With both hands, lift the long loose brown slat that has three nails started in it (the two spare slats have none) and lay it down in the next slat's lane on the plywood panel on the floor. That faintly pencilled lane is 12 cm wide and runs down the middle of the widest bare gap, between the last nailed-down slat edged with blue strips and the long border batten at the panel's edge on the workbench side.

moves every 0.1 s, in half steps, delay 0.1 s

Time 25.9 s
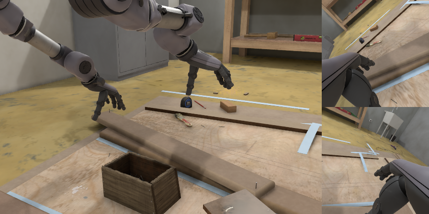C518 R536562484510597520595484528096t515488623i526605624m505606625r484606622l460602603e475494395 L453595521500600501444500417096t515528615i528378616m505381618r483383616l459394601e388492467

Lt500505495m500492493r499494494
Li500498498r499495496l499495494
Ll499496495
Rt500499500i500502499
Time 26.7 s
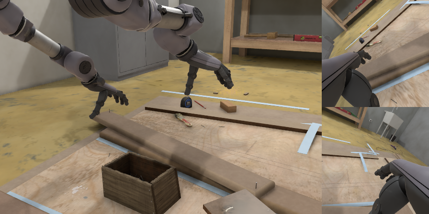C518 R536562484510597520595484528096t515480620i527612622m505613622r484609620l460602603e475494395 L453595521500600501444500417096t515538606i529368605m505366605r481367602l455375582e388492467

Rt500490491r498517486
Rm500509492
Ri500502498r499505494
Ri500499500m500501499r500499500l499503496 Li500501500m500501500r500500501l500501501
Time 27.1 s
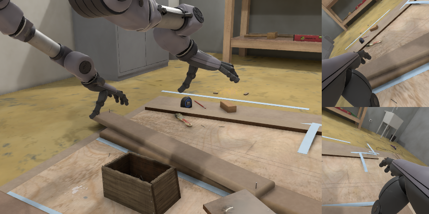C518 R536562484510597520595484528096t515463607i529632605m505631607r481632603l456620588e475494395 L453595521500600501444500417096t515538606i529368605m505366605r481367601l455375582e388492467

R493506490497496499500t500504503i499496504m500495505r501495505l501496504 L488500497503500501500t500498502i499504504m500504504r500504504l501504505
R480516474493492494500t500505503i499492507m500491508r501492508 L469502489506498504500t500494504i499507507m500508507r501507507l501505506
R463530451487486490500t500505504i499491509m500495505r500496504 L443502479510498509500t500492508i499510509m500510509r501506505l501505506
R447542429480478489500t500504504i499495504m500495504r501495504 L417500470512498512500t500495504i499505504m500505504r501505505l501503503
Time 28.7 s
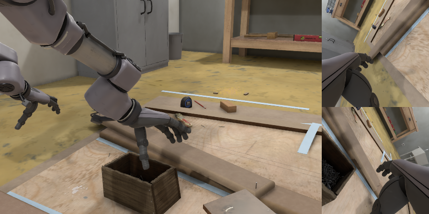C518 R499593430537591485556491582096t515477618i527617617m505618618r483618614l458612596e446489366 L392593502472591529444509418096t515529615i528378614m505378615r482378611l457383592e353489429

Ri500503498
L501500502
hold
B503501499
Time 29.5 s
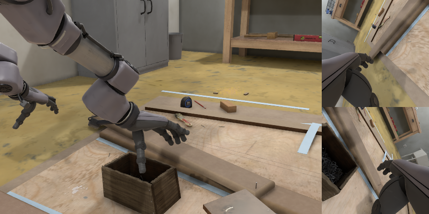C518 R500593431538591483557492582096t515475617i528621614m505623615r482622611l457615594e447489370 L393593504471591529443508418096t515529615i528378614m505378615r482378611l457383592e355488434

B549511480
B556513476
B561514474
B564514473
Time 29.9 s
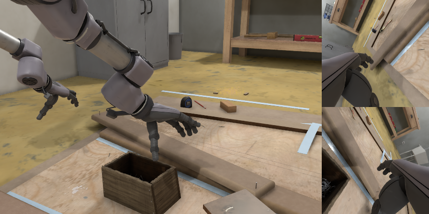C518 R511593448537591480562491578096t515475617i528621614m505623615r482622611l457615594e454489393 L410593529473591532437509423096t515529615i528378614m505378615r482378611l457383592e367488464

B566514472
B566514472
B564514473
B560513475
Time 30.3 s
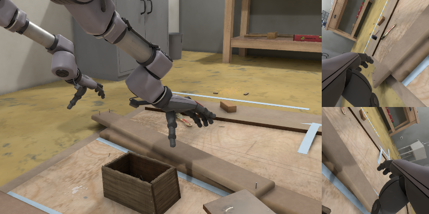C518 R525593468535591478569491572096t515475617i528621614m505623615r482622611l457615594e463489417 L431593557476591534431509428096t515529615i528378614m505378615r482378611l457383592e382488495

R495500493500500500500 B556512476
R498500494 B548511479
B541510483
B532508487
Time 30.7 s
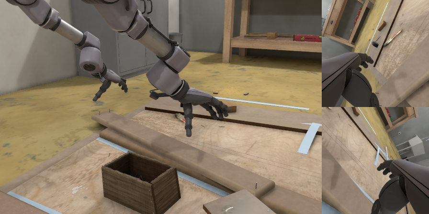C518 R537593482533591475574491567096t515475617i528621614m505623615r482622611l457615594e471488434 L450593577479591535426509433096t515529615i528378614m505378615r482378611l457383592e396488517

B521505491
B512503495
hold
hold
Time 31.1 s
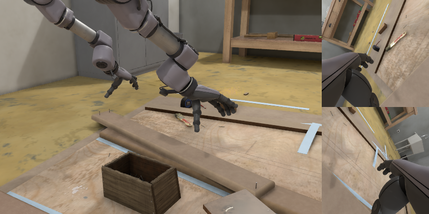C518 R542593487533591475575491565096t515475617i528621614m505623615r482622611l457615594e474489439 L457593585479591536425509435096t515529615i528378614m505378615r482378611l457383592e400488524

hold
hold
hold
hold
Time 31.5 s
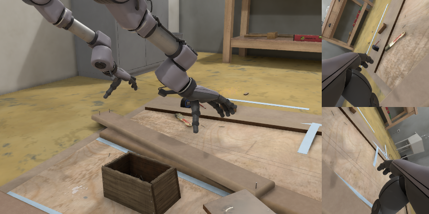C518 R541593486533591475575491566096t515475617i528621614m505623615r482622611l457615594e474488439 L456593583479591536425508435096t515529615i528378614m505378615r482378611l457383592e400488523

R500508500e500508500 L500508500e500508500
R499524498e500524500 L497524499e500524500
R499538498e500538500 L499538498e500538500
R500548500e502544504 L500548500e504544500
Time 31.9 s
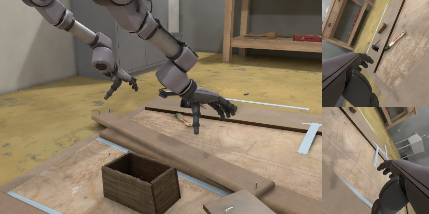C518 R541595486533591475575491566096t515475617i528621614m505623615r482622611l457615594e474491439 L456595584479591536425508435096t515529615i528378614m505378615r482378611l457383592e400491524

R500554500e504544509 L500554500e510544502
R501548502e502542506 L500548500e505542502
R501540502e500540500 L500540500e500540500
R499536498e498540496 L500536500e497540499
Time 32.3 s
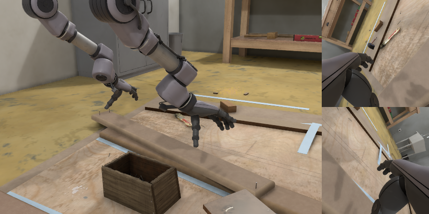C518 R542607486533591475575491566096t515475617i528621614m505623615r482622611l457615594e475503440 L456607584479591536425509435096t515529615i528378614m505378615r482378611l457383592e401502524

R499538498e498540496 L500538500e497540499
R500540500e499540498 L500540500e500540500
R501534502e498540496 L500534500e495538498
R501522502e494530492 L500522500e489530496
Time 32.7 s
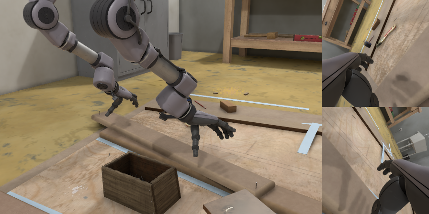C518 R541616486533591475575491566096t515475617i528621614m505623615r482622611l457615594e474511440 L456616584479591536425508435096t515529615i528378614m505378615r482378611l457383592e401511524

L500508500
hold
R499500498 L500500500
hold
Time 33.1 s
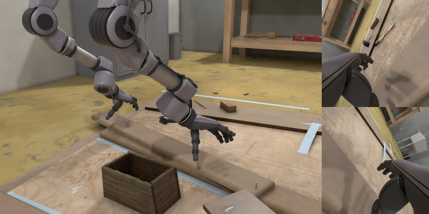C518 R541617486533591475575491565096t515475617i528621614m505623615r482622611l457615594e474513439 L456617584479591536425508435096t515529615i528378614m505378615r482378611l457383592e400513523

hold
R503516503502500506500t500498499i500498502m500497502r500498502l500499500 L502516506495500498500t500498501i500503502m500502502r500503502l500502502
R507534506503500512500t499502501i500498501m500499500r501495504l501498502 L503534507488500498500t500495503i500504502m500501500r501505504l501504504
R510544509504500514500t500498499i500499501m500499501r500499501 L507544512487502499500t500499501i500502502m500501501r500501501l500500501
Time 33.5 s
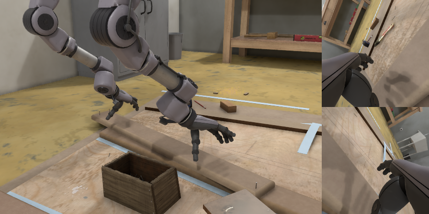C518 R541620486530592475575493565096t515474617i528620615m505621616r482621612l458613595e477514440 L456620584480592533425507434096t515528616i528380615m505379616r482379612l457384593e401514527

R511548510505500511500t500503500i500497502m500497502r500497502l500499501 L510548513488502497500t500496501i500503502m500503502r500502502l500502502
R507542506503500507500t500502501i500498501m500499500r500498502 L508542508492500497500i500503502m500504503r500502501l501503502
R500536500t500514506i500492504m500496502r501495504l501497502 L501536502i500504503m500504504r500505503l501505504
R497526497t500501500i500498502m500498502r500498501 L498526496t500496501i499505503m500504503r501506504l501505503
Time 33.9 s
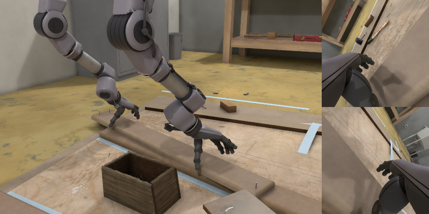C518 R543629488524594477576496565096t515477618i527617617m505619617r483618615l458612596e485517445 L458629586481595527424504435096t515523618i527384618m505382618r483382615l458388596e407517534

R497518499t500500499i500498502m500497503r500495502l501495503 L498518494t500495502i499506503m500505503l501504503
Ri500498502m500497503r501494503l501496503 L499508498t500495503i499507504m500506504r500505503l501504503
Rt500501500i499495503m500496503r500495503l501496503 Lt500496502m500505503r501505503l501504503
R500500500t500503502i499495503m500495503r500496503l501496503 L501500502t500499501i500499499m500505503r501505503l501504503
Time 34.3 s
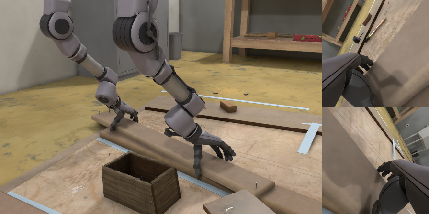C518 R543632488524595478576497565096t515480618i527614619m505616619r483613618l459607600e486517448 L457632585481595527424503435096t515519619i527389621m505387622r483388619l459393599e410517535

Rt500504502i499495503m500495503r500496503l501496503 Lt500501499m500506502r501505502l501504503
Rt500504503i499495503m500495503r500495502l501496503 Lt500499501m500505502r501506501l501504503
Rt500505503i500499501m500495503r501494501 Lt500495503m500505501r500505500l501504502
Rt500505502i500499500m500495502r501494500l501497502 Lt500495503i500498499m500499500r500505500l501503502
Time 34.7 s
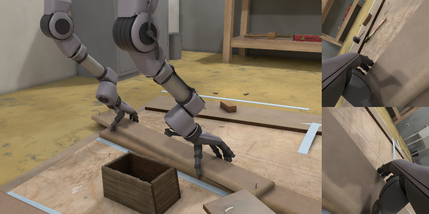C518 R543632488524595478576496565096t515483621i526610623m505610624r484606622l460601604e486517448 L458632586481595527424504435096t515518620i527388620m505393625r484396622l460398603e410517535

Rt500503501m500495501r500495500 Lt500495502i500499500m500501500r500502500l500501500
Rm500495500r500499500 Lt500480504i500508503m500506501r500499500l500499500
Rt500511503i499491503m500498500r500498500 Lt501463504i499517505m500513501
Rt500512504m500500501 Lt502453502i499522505m500517501
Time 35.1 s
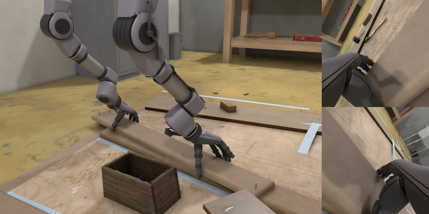C518 R543632488524595478576496565096t515483621i526610623m505605625r484602621l461599605e486517448 L458632585481595526424503435096t515515622i527389621m505393625r484396621l461400604e410517535

Rt500512504i499493503 Li499519504m500519501r500507502
Ri500494502 Lt503452502i498524506m500524500r501512502l500502501
Li498524506l501504502
Li498524506r501510502
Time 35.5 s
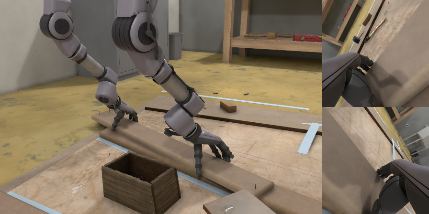C518 R542632488524595478576496565096t515483621i526609623m505606626r484602621l461598605e486517447 L458632585481595526424503435096t514512623i526392622m505393625r484396621l461400604e410517535

R502502499500498500500i500495502m500498500r500498501 Li498523505
hold
hold
hold
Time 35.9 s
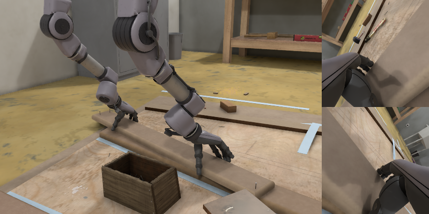C518 R543632488524594477576497565096t515483621i526610623m505606626r484602621l461598605e486517447 L458632585481595526424503435096t514513622i526392623m505394625r484397622l461403606e410517535

Rt501508503i500495502r500499500
R498500496t500503501i500498501m500499500
R498502496t500499500i500501500m500501500r500501500 Lt505450503i498522505r500508502
hold
R498504496t500499500i500501499m500501499r500501500l500501499
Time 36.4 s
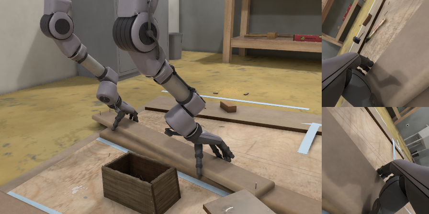C518 R543632488524594478575496566096t515482621i526610622m505607626r484603621l461598605e486517447 L458632586481595526424503435096t514513623i526392623m505394625r484397622l461403606e410517535

Rt500506502i499495502m500498500r500497500l500498501
R497506497t500506502m500494500r501494500l501496502
R497508497l501495502
Rt501506502i500499500m500505497r499507500l500501500
